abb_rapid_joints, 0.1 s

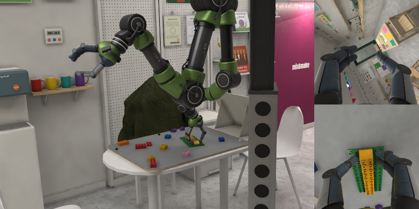R joints 28 -11 78 -32 -91 -52, 259 -377 775, 1 2 -100, 87 50 2, 43, tips 0 -31 146, 12 29 147, -12 30 147. L joints 46 12 135 0 -107 -45, 491 550 1322, 91 28 -29, -39 38 -84, 43, tips 0 30 145, 12 -29 146, -12 -29 146. Torso joints 799. Base. Camera -111 1639 1422, 28 -94 -20, -96 -28 -4
T_ROB_R: MoveAbsJ [27.9,-11.0,78.4,-31.9,-90.7,-51.9], vmax, fine, tool0;
T_ROB_R: g_MoveTo 42.8;
T_ROB_R: Set_thumb [0.0,-30.6,145.6];
T_ROB_R: Set_index [11.5,29.2,146.8];
T_ROB_R: Set_middle [-11.5,29.5,146.7];
T_ROB_L: MoveAbsJ [45.9,11.9,134.9,0.2,-106.6,-45.3], vmax, fine, tool0;
T_ROB_L: g_MoveTo 42.8;
T_ROB_L: Set_thumb [0.0,30.5,145.3];
T_ROB_L: Set_index [11.5,-29.4,146.3];
T_ROB_L: Set_middle [-11.5,-29.4,146.3];
Set_torso [798.7];
Set_base [0.0,0.0,0.0];

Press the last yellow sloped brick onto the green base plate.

T_ROB_R: MoveAbsJ [27.1,-10.8,78.1,-32.6,-91.4,-50.9], vmax, fine, tool0;
T_ROB_R: g_MoveTo 43.1;
T_ROB_R: Set_thumb [0.0,-30.5,145.6];
T_ROB_R: Set_index [11.5,29.7,146.8];
T_ROB_R: Set_middle [-11.5,29.9,146.6];
T_ROB_L: g_MoveTo 43.1;
T_ROB_L: Set_thumb [0.0,30.2,145.5];
T_ROB_L: Set_index [11.5,-29.7,146.3];
T_ROB_L: Set_middle [-11.5,-29.7,146.3];
Set_base [0.0,0.1,0.0];
